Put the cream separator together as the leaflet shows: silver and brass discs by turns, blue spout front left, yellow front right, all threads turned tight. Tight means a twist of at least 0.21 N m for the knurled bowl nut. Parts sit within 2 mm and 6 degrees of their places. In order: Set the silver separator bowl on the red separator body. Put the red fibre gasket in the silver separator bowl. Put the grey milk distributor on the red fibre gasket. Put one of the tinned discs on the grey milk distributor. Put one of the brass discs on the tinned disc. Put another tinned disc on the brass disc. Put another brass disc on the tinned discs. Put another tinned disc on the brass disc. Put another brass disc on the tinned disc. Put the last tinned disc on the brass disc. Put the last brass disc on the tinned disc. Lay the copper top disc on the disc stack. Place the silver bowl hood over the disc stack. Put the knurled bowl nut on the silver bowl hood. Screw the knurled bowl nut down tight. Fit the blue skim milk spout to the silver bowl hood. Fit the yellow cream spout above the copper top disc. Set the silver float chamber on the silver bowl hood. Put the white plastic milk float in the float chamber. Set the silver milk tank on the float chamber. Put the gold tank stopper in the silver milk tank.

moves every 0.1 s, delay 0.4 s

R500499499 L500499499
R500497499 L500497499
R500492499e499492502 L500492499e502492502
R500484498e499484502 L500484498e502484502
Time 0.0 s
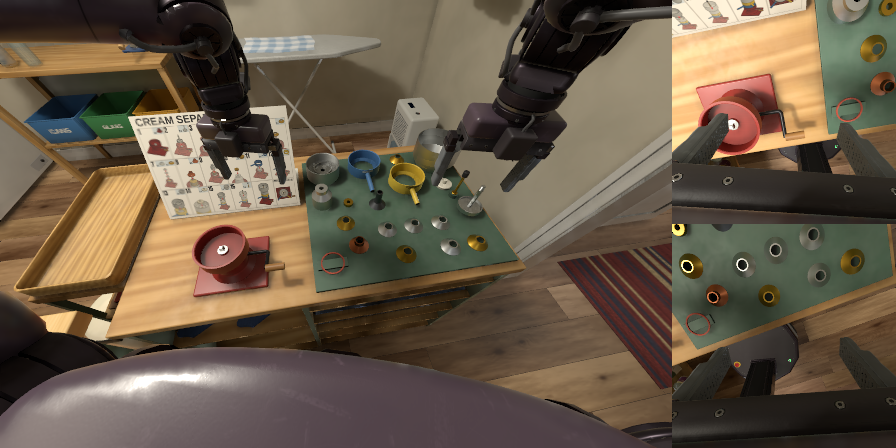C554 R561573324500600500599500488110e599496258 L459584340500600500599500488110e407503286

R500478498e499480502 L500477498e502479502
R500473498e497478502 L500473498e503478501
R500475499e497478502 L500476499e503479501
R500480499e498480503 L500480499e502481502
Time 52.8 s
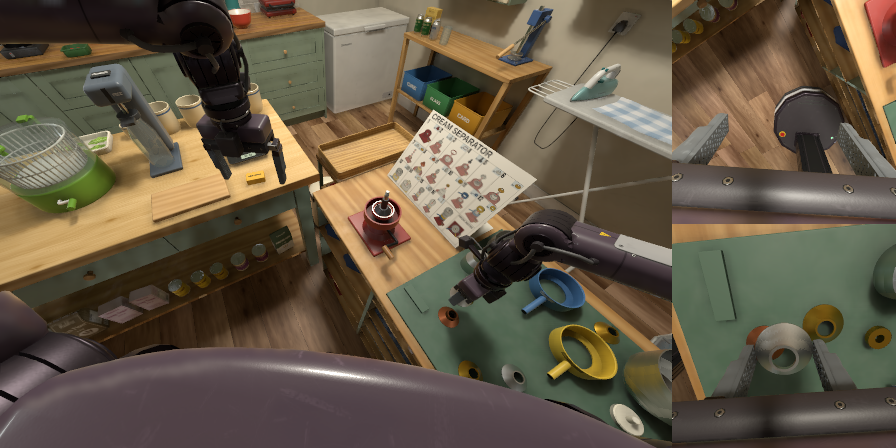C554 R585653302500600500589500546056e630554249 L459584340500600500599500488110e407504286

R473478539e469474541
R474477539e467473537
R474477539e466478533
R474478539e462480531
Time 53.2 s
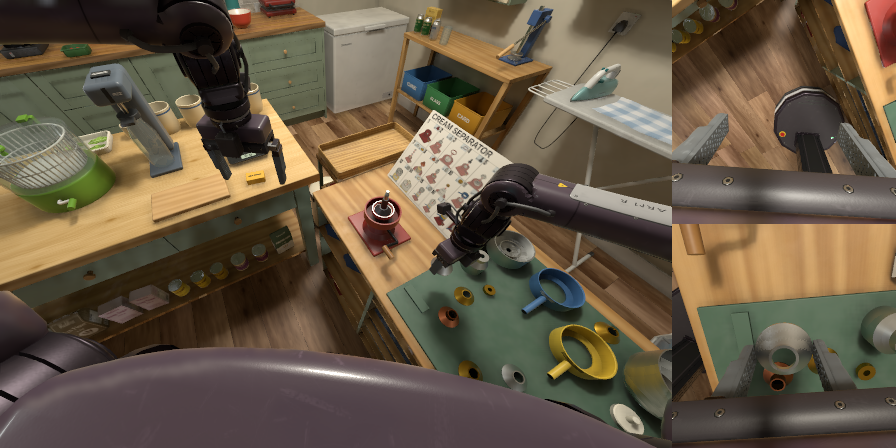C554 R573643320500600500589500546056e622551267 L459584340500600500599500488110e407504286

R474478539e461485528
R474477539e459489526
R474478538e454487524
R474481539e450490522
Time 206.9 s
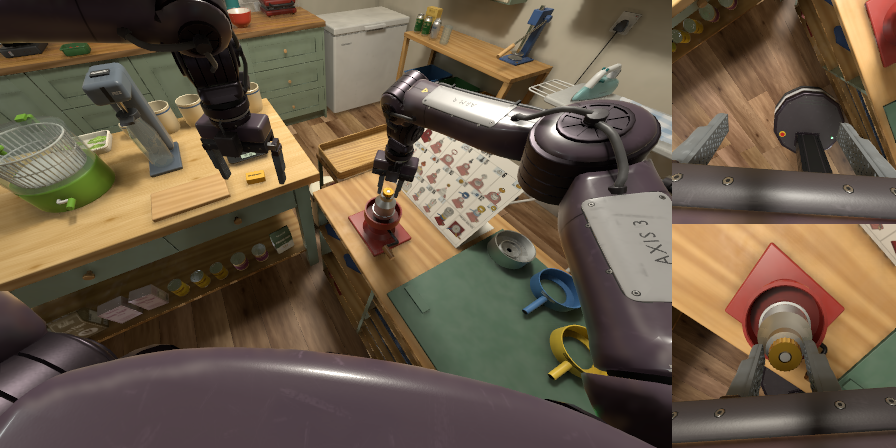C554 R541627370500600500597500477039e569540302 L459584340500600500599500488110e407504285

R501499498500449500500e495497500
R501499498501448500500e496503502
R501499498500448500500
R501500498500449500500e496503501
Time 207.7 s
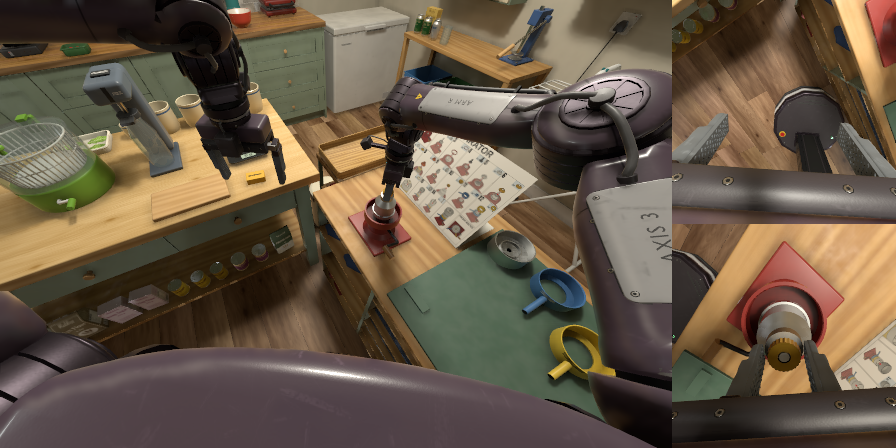C554 R541628370500600500521500598039e568534302 L459584340500600500599500488110e407504285

R501499498500448500500e496502501
R501499499501448500500e498503501
R501499498501449500500e498503501
R501500498500448500500e496503501
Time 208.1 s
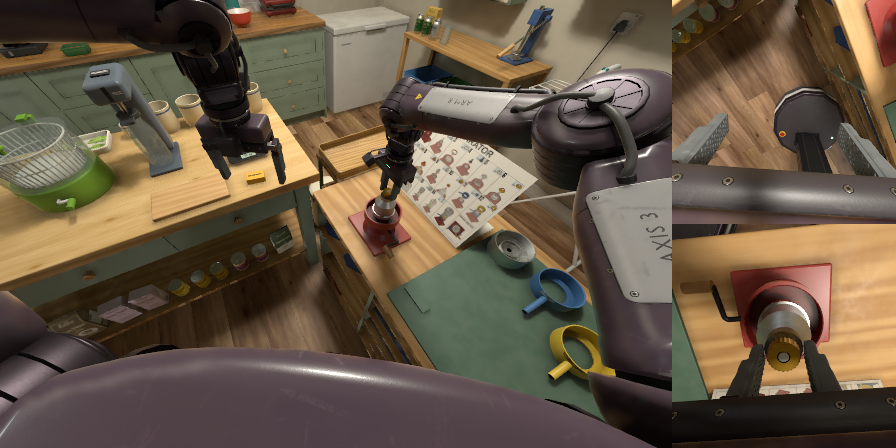C554 R541628370500600500445500584039e568535302 L459584340500600500599500488110e407504285

R501499499500448500500e496503501
R501499498500448500500e497503501
R501500498500448500500e496503501
R501500498500449500500e496503501
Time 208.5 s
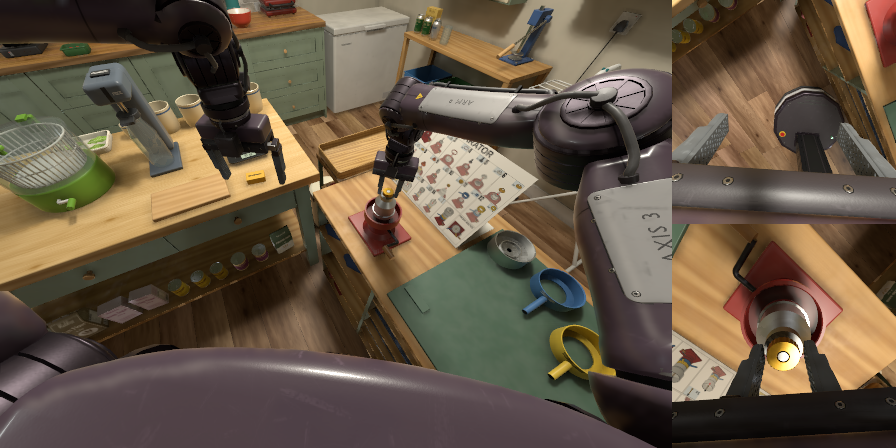C554 R541628370500600500402500520039e568535301 L459584340500600500599500488110e407504285

R500499498500449500500e496503501
R501499498500448500500e496502501
R501499498500448500500e496503501
R500499498500448500500
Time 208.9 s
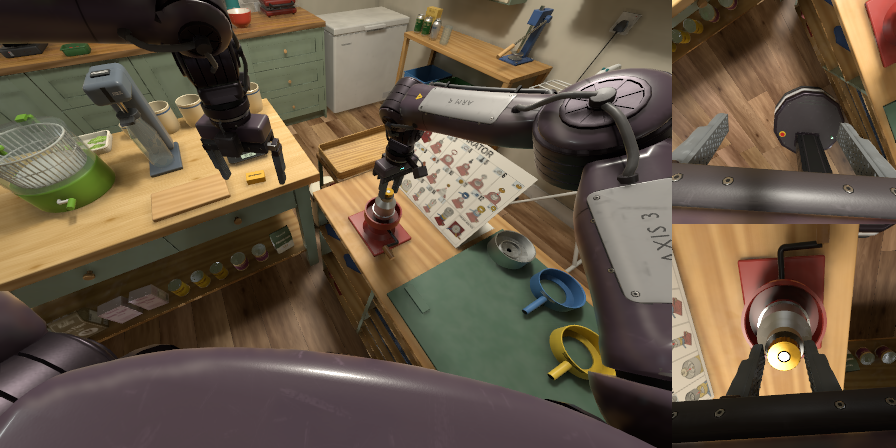C554 R541628370500600500417500443039e568535302 L459584340500600500599500488110e407504285

R501500498500452500500
R501499498500471500500
R501499498501490500500
hold
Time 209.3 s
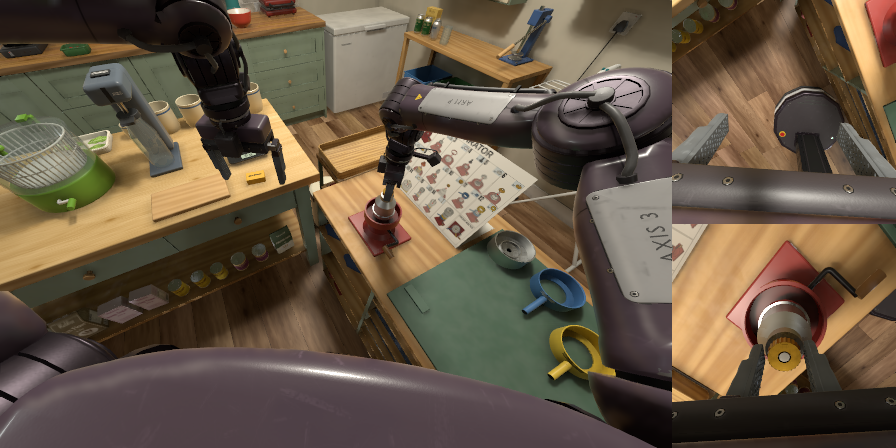C554 R541628370500600500482500402039e568535302 L459584340500600500599500488110e407504285

R501499499500501500482
R501499499
hold
hold
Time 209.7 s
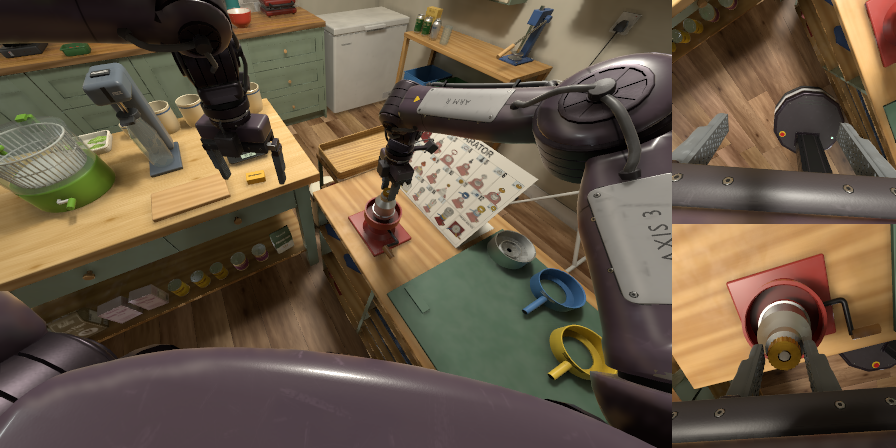C554 R541628370500600500529500404039e567532301 L459584340500600500599500488110e407504285

hold
hold
hold
hold
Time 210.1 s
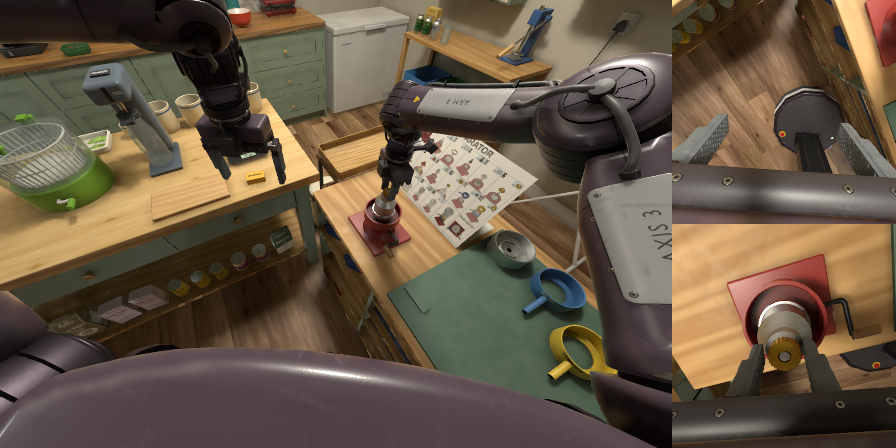C554 R541628370500600500528500404039e567532301 L459584340500600500599500488110e407504285

R501499498500521500500
R501500498500543501500
R501500498500550501500
R501500498500550500500
R501500498500550500500
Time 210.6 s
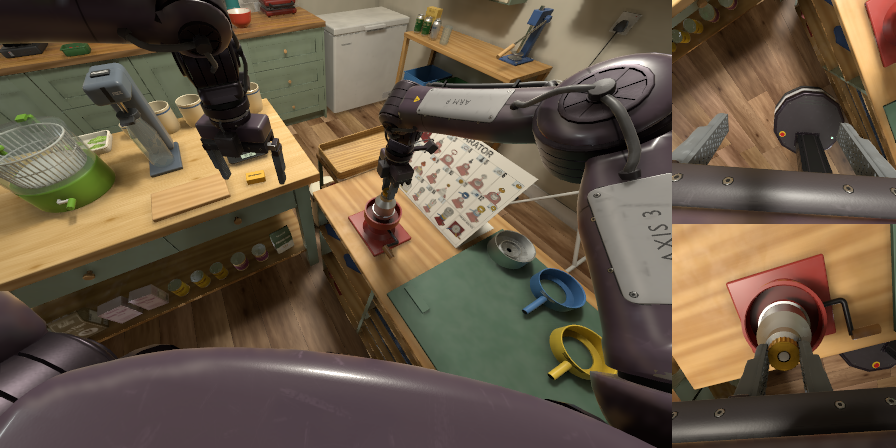C554 R541628370500600500528500404029e567532301 L459584340500600500599500488110e407504285

R501499498500551501500
R501499498500551501500
R501499498500550500500e497505501
R500499498500550500500
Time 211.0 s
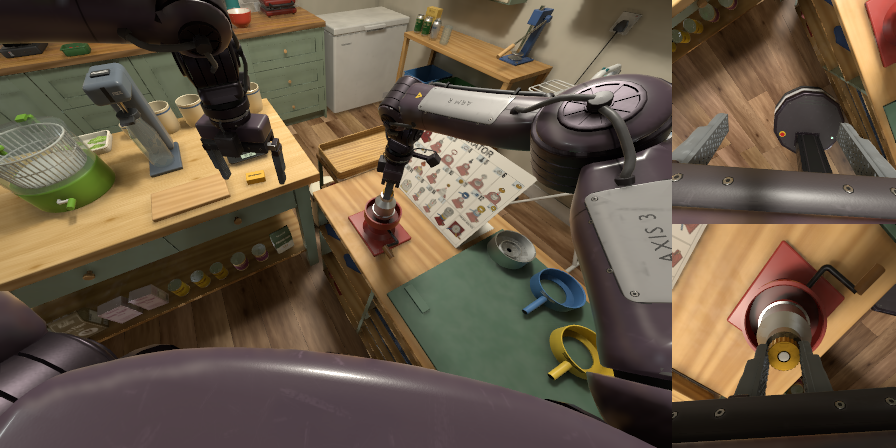C554 R541628370500600500459500409029e568537302 L459584340500600500599500488110e407504285

R500500498500550500500e495503501
R501499498501550500500e497498500
R501499498501551500500
R501500499500551501500e496503501
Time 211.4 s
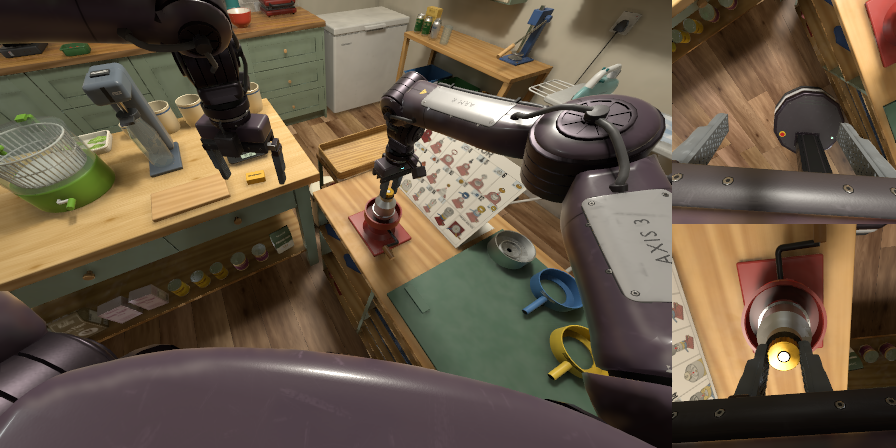C554 R541628370500600500407500464029e569540302 L459584340500600500599500488110e407504285

R501500499500550501500e494500501
R500500498501550500500e496501501
R500500498501551500500e497502501
R501500499500551500500
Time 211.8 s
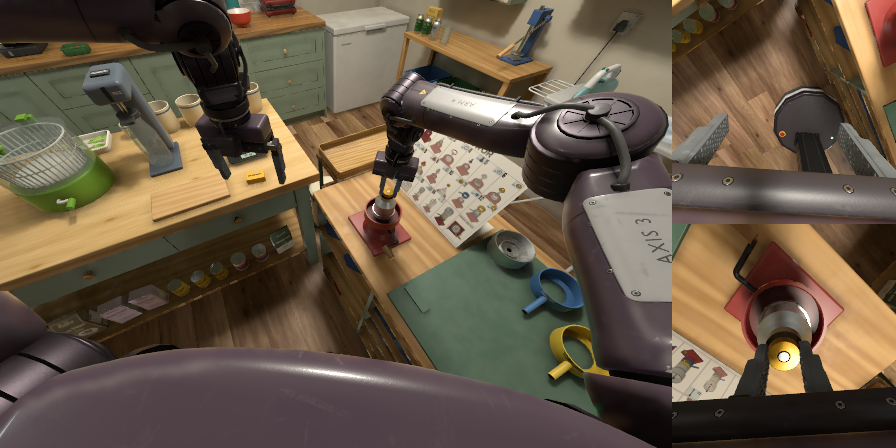C554 R541628370500600500408500540029e570541302 L459584340500600500599500488110e407504285

R501500499500551500500e496504501
R500500498501550500500e499500500
R501500498501547500500e498498500
R501500499500532500500
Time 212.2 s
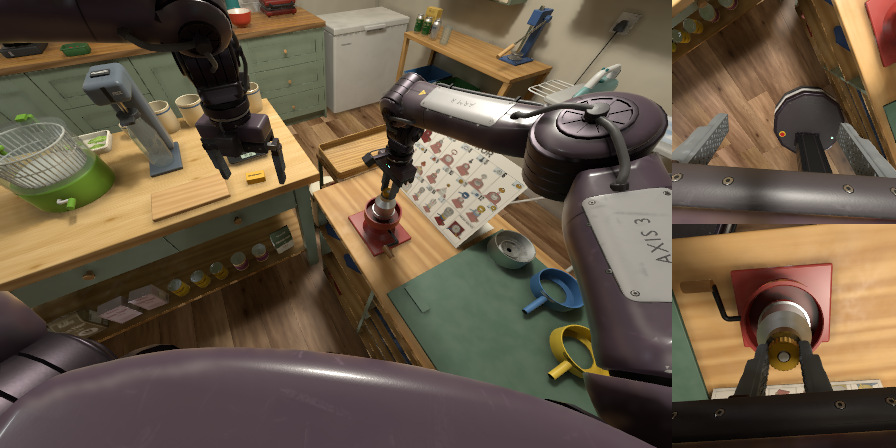C554 R541628370500600500462500593029e569540302 L459584340500600500599500488110e407504286

R501499499500514500500
R500499498501506500500
R501499498501505500500
R501499499501505500500
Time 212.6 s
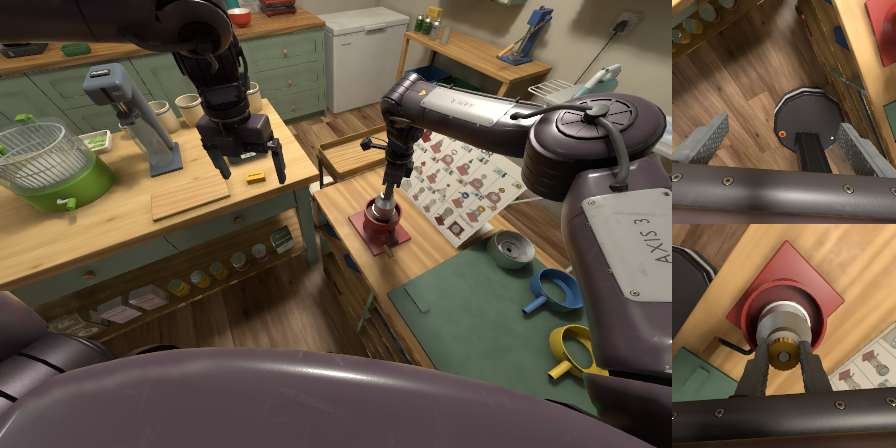C554 R541628370500600500536500593029e569540303 L459584340500600500599500488110e407504286

R501499499500506500500
R500499499500510500500
R500499498501514500500e496501501
R501499498501516500500
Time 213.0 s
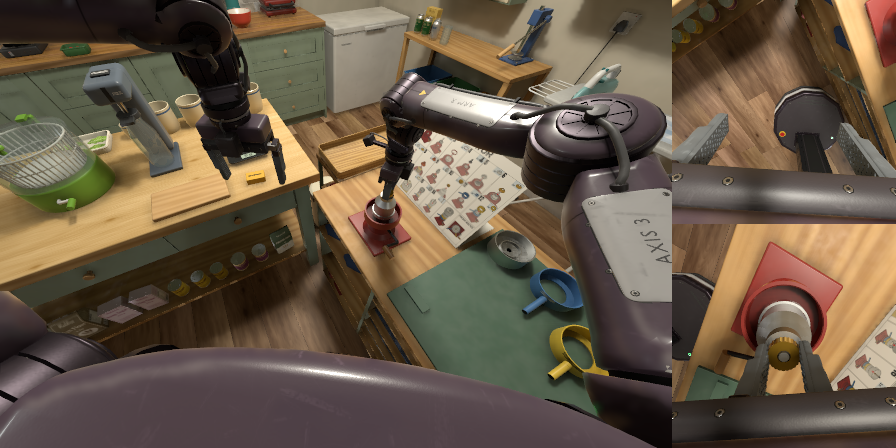C554 R541628370500600500550500586029e569540302 L459584340500600500599500488110e407504285

R501499499501516501500
R501499499500516500500e497501500
R500499499500516500500
R500499499501515500500e495500501
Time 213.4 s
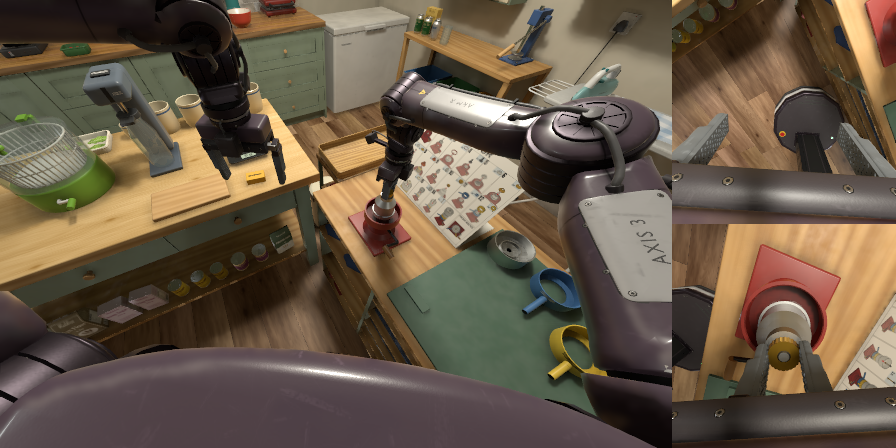C554 R541628370500600500563500578029e569541303 L459584340500600500599500488110e407504285

R501499498501515500500
R501499498501516500500
R501499499500516500500
R501499499500516500500e494501501
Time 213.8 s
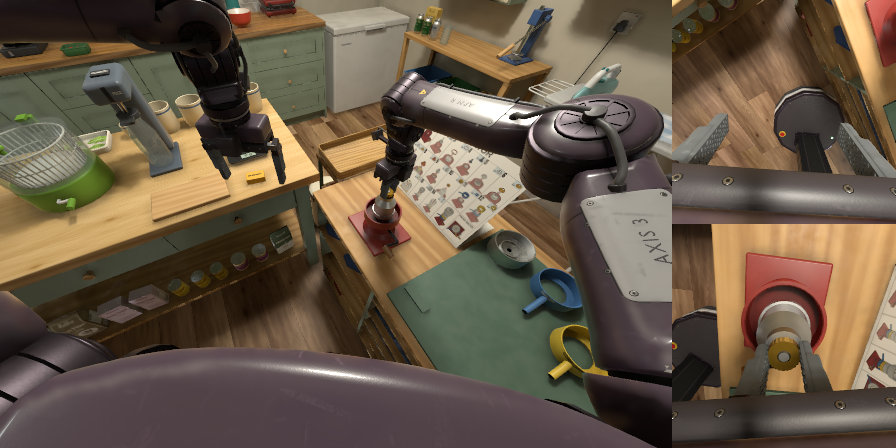C554 R541628370500600500580500560029e569541303 L459584340500600500599500488110e407504286

R501499498501516500500
R501499498501515500500e498499500
R501499499500515500500
R501499499500516500500
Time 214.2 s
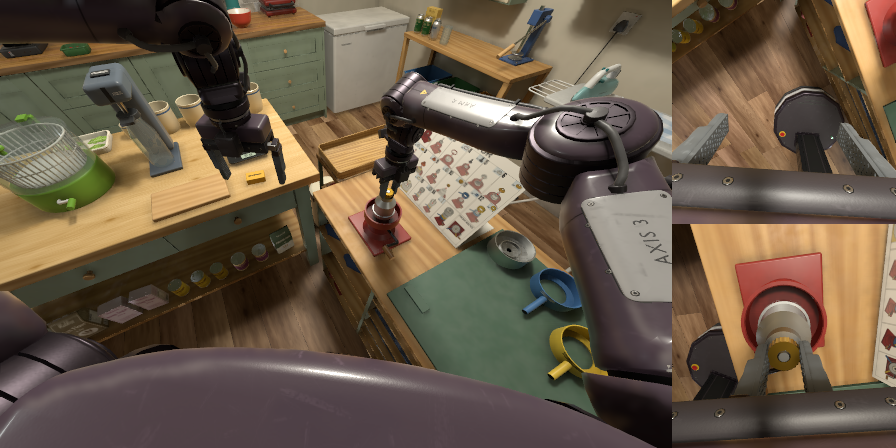C554 R541628370500600500592500539029e569541303 L459584340500600500599500488110e407504285

R501499498501517500500e496500501
R501499498501516500500
R501499498500515500500
R501499498500512500500
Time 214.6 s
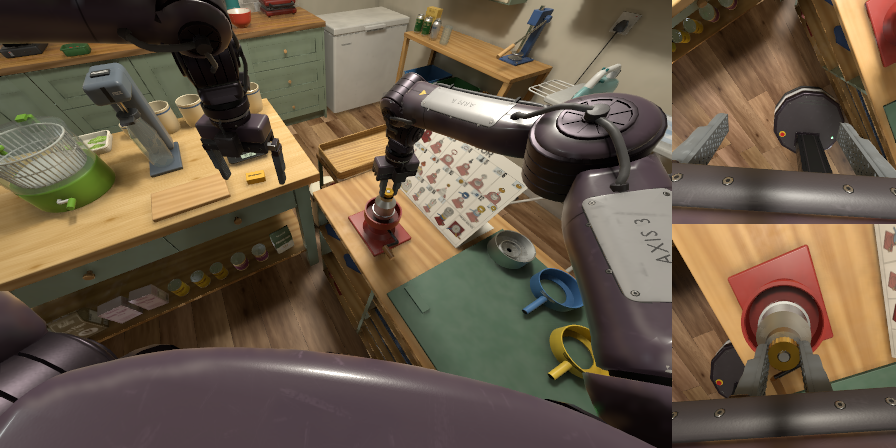C554 R541628370500600500599500516029e569540303 L459584340500600500599500488110e407504286

R501499498500500500500
hold
hold
hold
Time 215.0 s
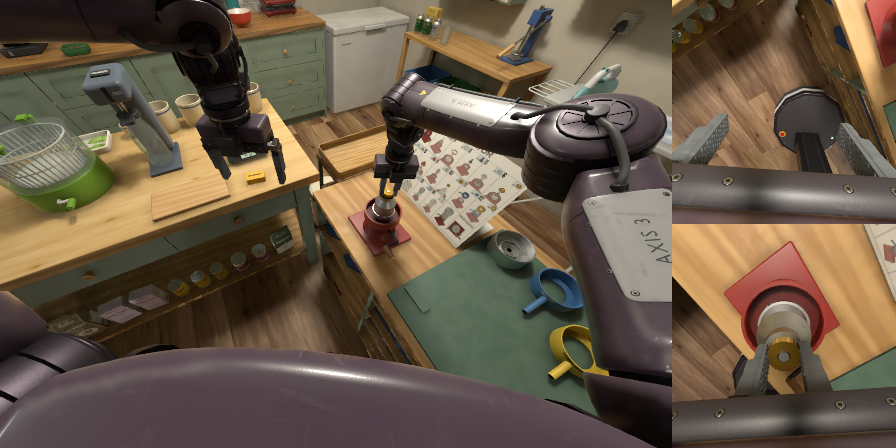C554 R541628370500600500600500493029e569540303 L459584340500600500599500488110e407504285

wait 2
R501499498500503500500
R501499498500506500500
R501499498500507500500
R501499498500507500500
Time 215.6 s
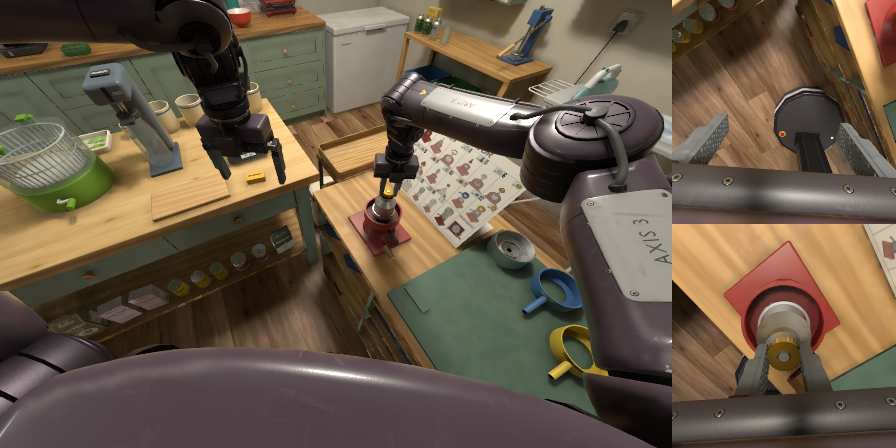C554 R541628370500600500600500493029e569541302 L459584340500600500599500488110e407504285

R501499498500498500500
hold
hold
hold
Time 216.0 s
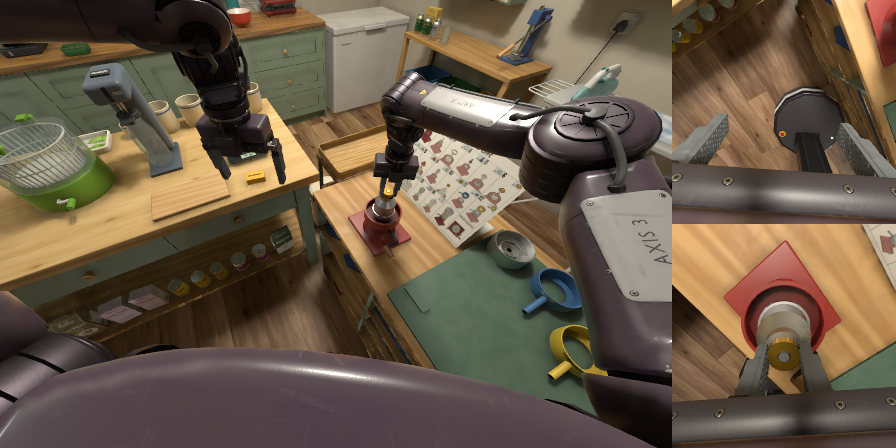C554 R541628370500600500599500487029e569541303 L459584340500600500599500488110e407504285

hold
R501499498500500500513
hold
hold
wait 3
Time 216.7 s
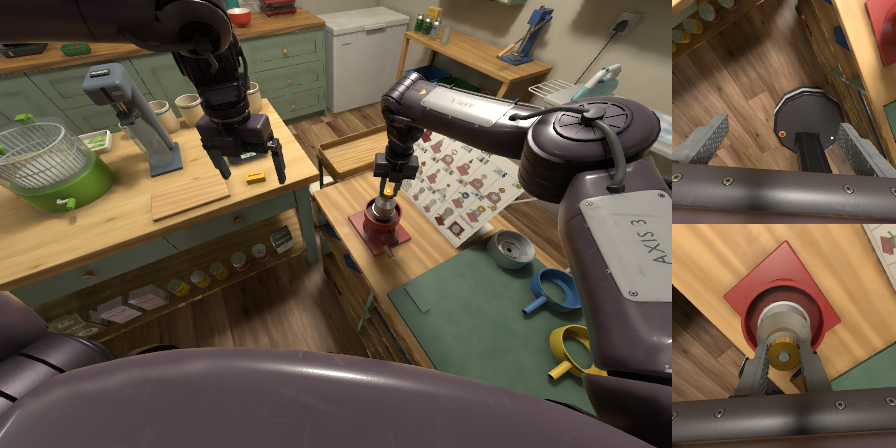C554 R541628370500600500599500489029e569541303 L459584340500600500599500488110e407504285

R501495497
R502485496e499489498
R508480493e505483496
R519485486500498500500
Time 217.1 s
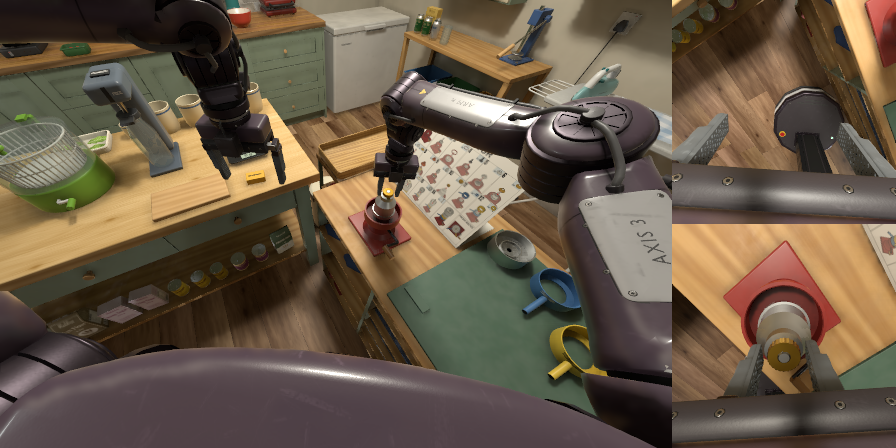C554 R541628370500600500599500489042e569541303 L459584340500600500599500488110e407504285

R531495479500494500500
R540504474500489500500
R544509472500485500500
R545512471500483501500e540496479
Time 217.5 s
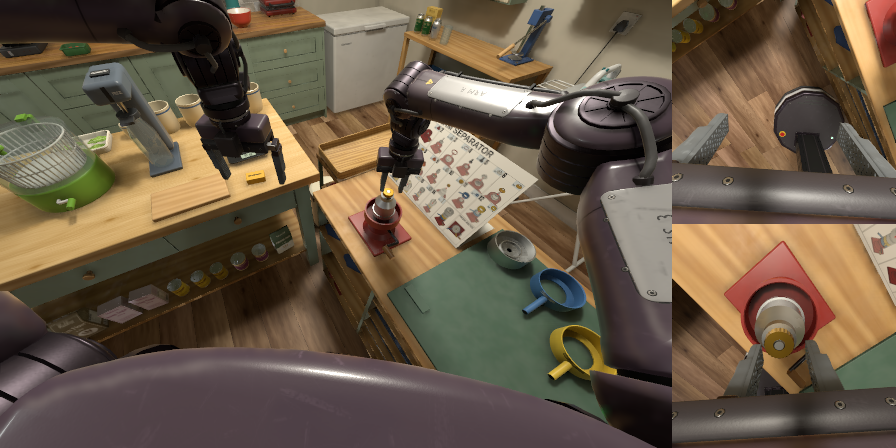C554 R544622368500600500599500489042e571536301 L459584340500600500599500488110e407504285

R544512471500483500482
R543512471500483500500
R544513471500483500500
R544513471500484500500
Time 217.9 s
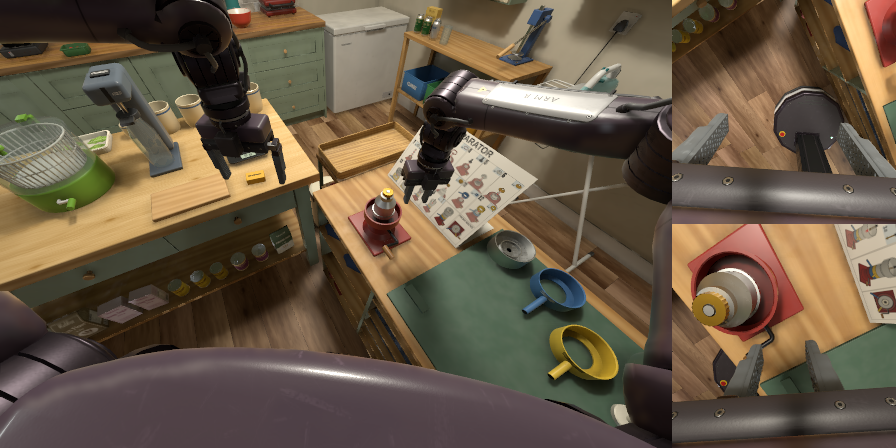C554 R561624358500600500600500508042e590533294 L459584340500600500599500488110e407504285

R544513472500484500500
R544513471500483499500e526511473
R543513471500483499500e526517471
R543512471499484500500e523515470
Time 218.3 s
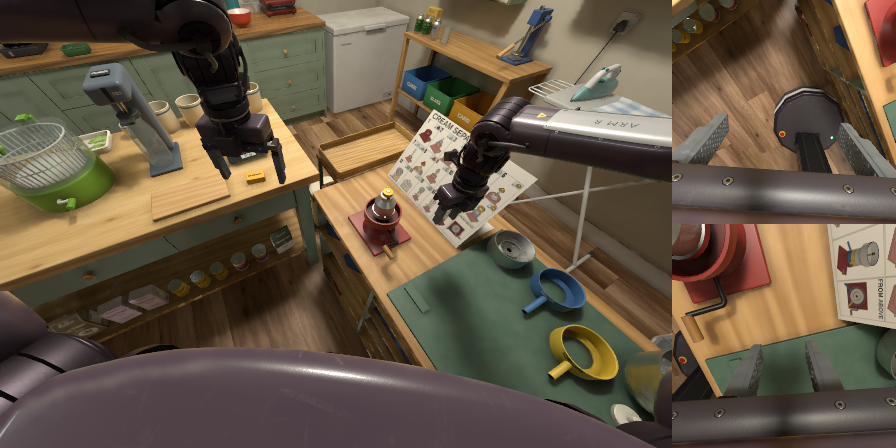C554 R580630345500600500594500534036e607532283 L459584340500600500599500488110e407504286

R544513471499484500500e519513471
R543512472500483500500e516515472
R543513472500483499500
R543513472500483499500
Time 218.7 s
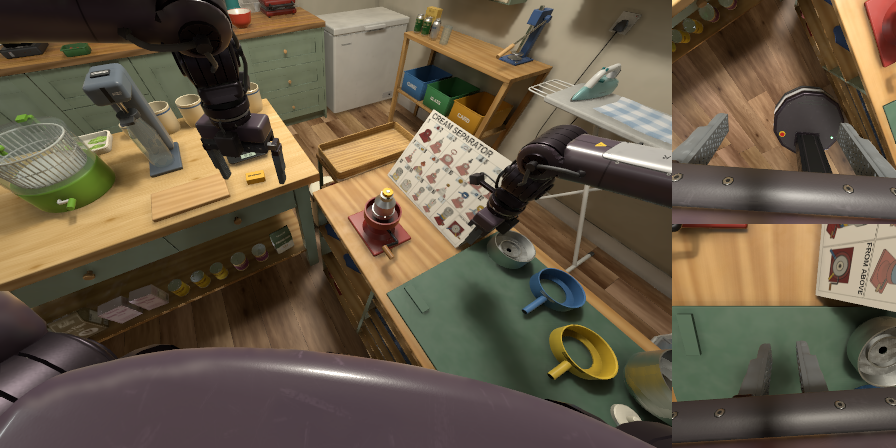C554 R600636333500600500582500557024e620537269 L459584340500600500599500488110e407504286

R543512472500483500500e510514473
R543512472500483500500e509517473
R544513471500483499500e505512478
R543512472501483499500e503508481
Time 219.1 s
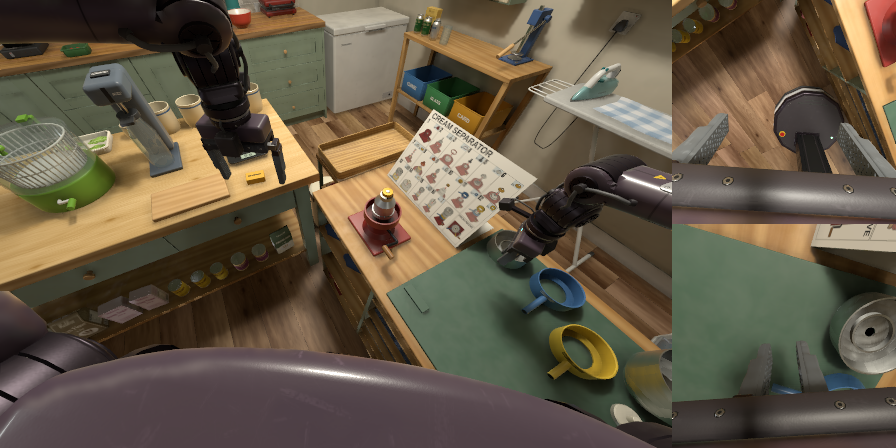C554 R619642321500600500565500576024e627543255 L459584340500600500599500488110e407504286

R542512473501484500500e503508484
R542512472500484500500
R540511474500485499500
R532509479500491499500
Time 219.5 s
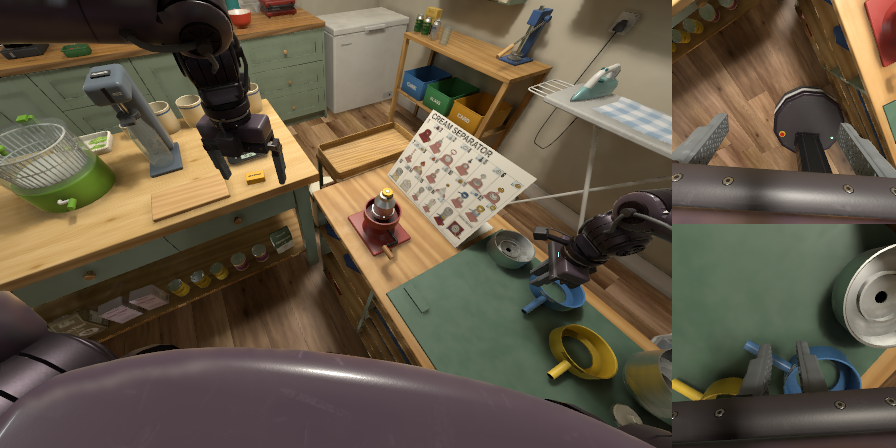C554 R639648309500600500543500590024e631549242 L459584340500600500599500488110e406504286

R521506484
R509501492
R501499498
hold
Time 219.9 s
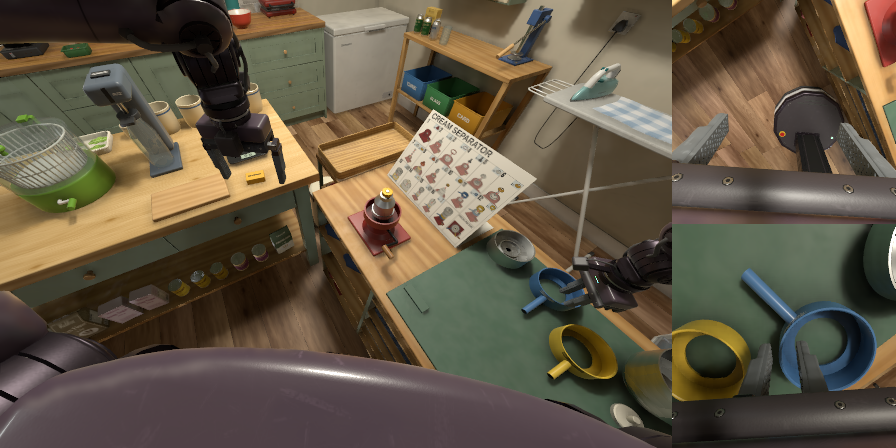C554 R657654297500600500522500597024e632552235 L458584340500600500599500488110e406504286

hold
R499499499
hold
R498499500
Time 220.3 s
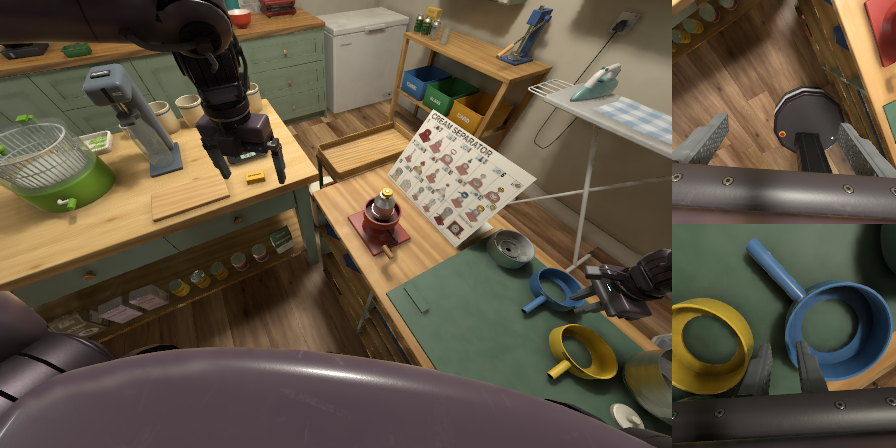C554 R661655295500600500521500598024e632553234 L458584340500600500599500488110e406504286

R497498500
hold
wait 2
R500506499
R501514500
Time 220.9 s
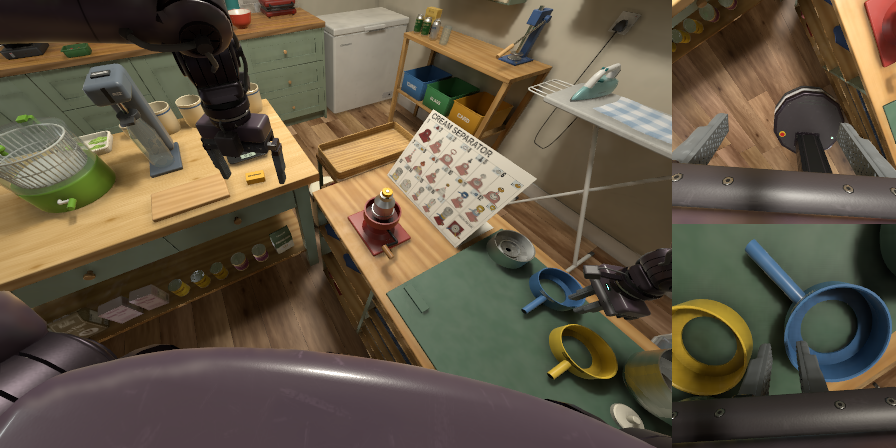C554 R661655295500600500521500598024e632553235 L458584340500600500599500488110e406504286

R501518501
R500517500
R499512499
R499507499
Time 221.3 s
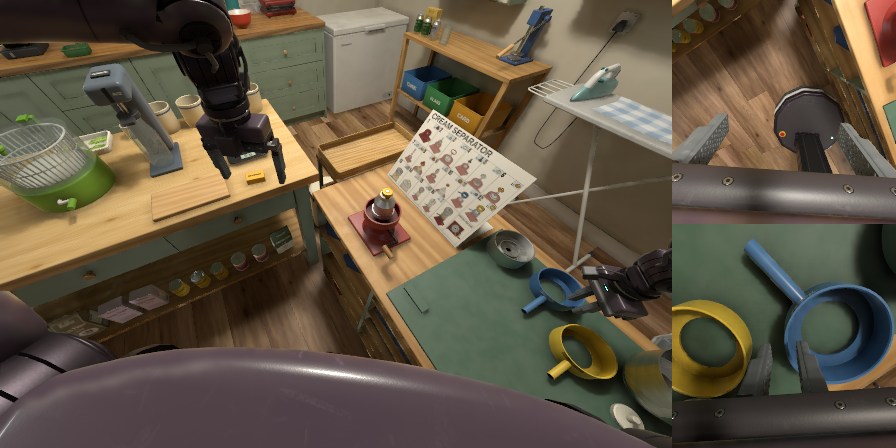C554 R661657295500600500522500598024e632553235 L458584340500600500599500488110e407504286

hold
hold
R499499499500500500476
hold
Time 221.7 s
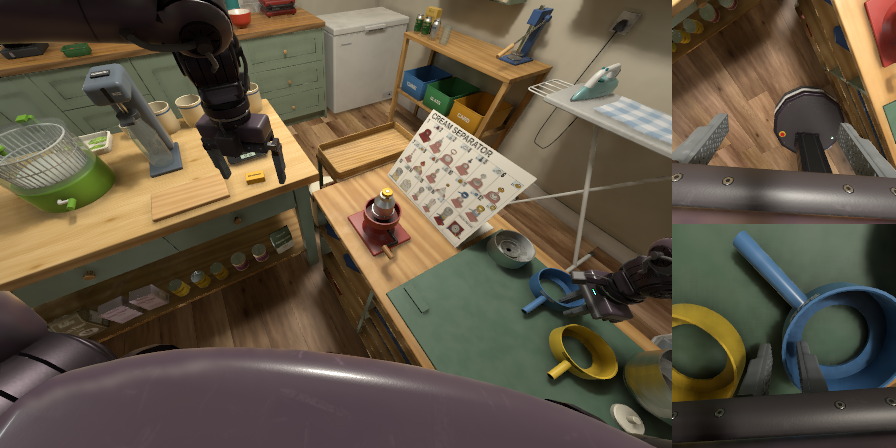C554 R662664295500600500521500598024e631554239 L458584340500600500599500488110e406504286

hold
hold
hold
hold
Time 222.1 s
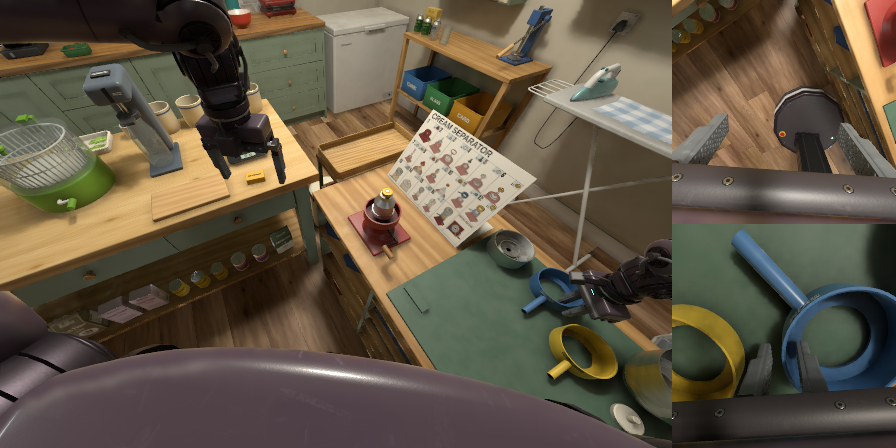C554 R662665295500600500521500598024e631554240 L458584340500600500599500488110e406504286

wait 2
R496485500
R492472502
R483462508501501500500
R474459512501502500500
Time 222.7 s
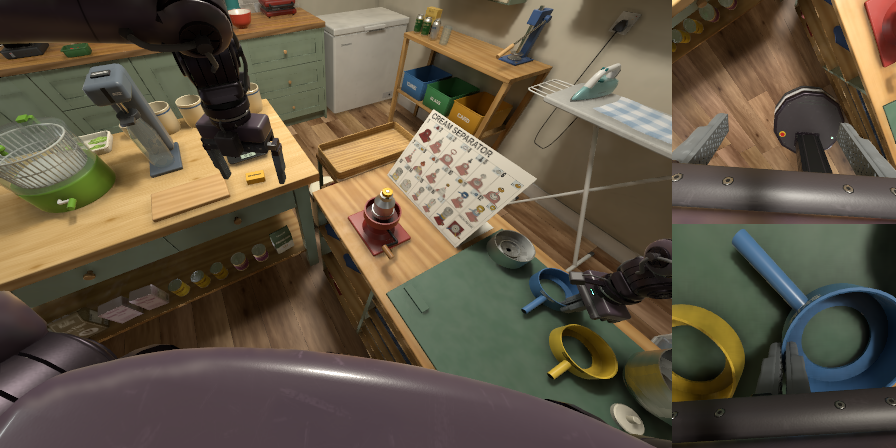C554 R662665295500600500521500598003e631554240 L458584340500600500599500488110e406504286

R465465516500504500500
R460475519500506500500
R457481522500508500500
R454484523500508500500
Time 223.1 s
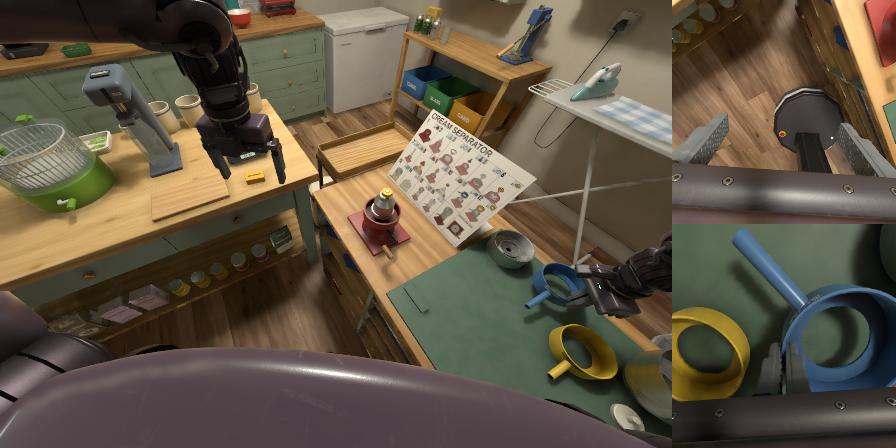C554 R658655297500600500522500598003e632553235 L458584340500600500599500488110e406504286

R454484522501508500500
R453484521501508501500
R453484521500508501500
R454484522500509500500
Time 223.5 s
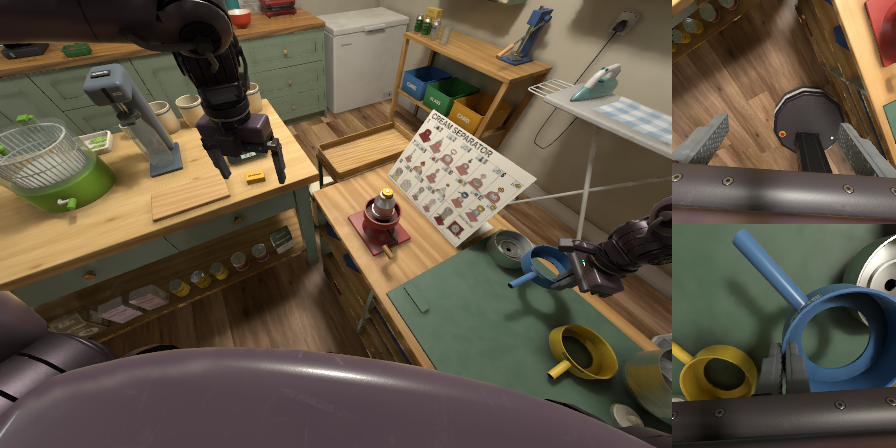C554 R642644305500600500531500595003e632551236 L458584340500600500599500488110e406504286

R454484522501509500500e490486532
R453484522501508501500e487480534
R454483522501508500500e485480534
R454484521500508500500e482481535
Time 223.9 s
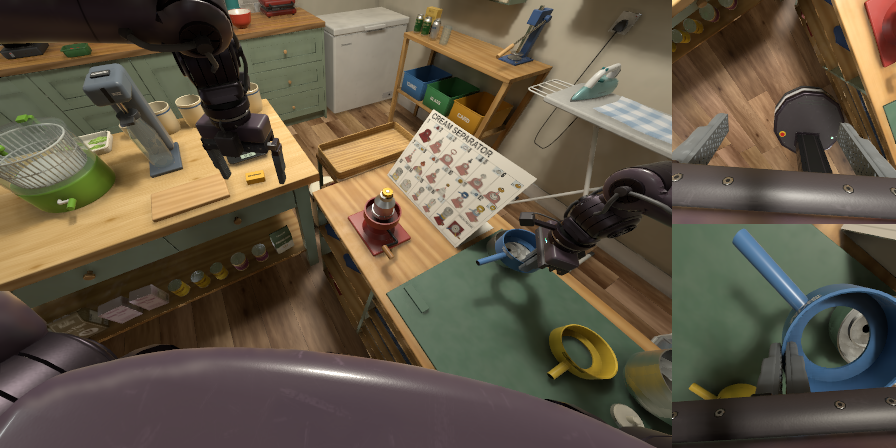C554 R621637315500600500543500590003e631549245 L458584340500600500599500488110e406504286

R455484522500508500500e478481536
R455483522501509500500e475481535
R455484522501509500500e473482533
R454484522501508500500e471487532
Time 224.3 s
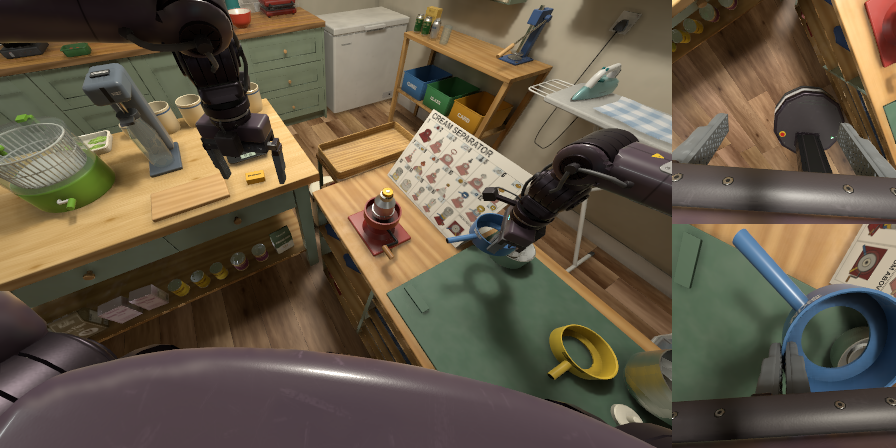C554 R601631325500600500554500584003e626542258 L459584340500600500599500488110e407504286

R454484521500508501500e468486530
R454484521500508501500e464487530
R455484522501508500500e462489528
R454485522501508500500e458487525
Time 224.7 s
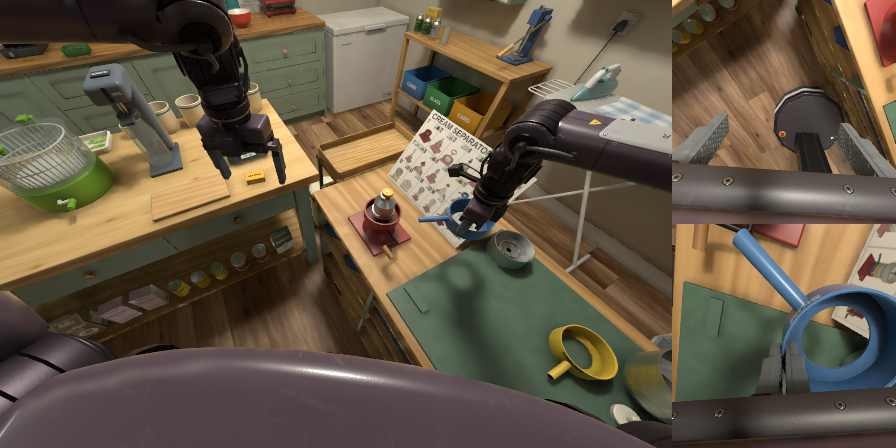C554 R582625336500600500565500576003e616534273 L459584340500600500599500488110e407504286

R454486522501508500500e456490524
R455489522501509500500e456498523
R455494522501509500500e453503522
R456498521501508500500e449502518
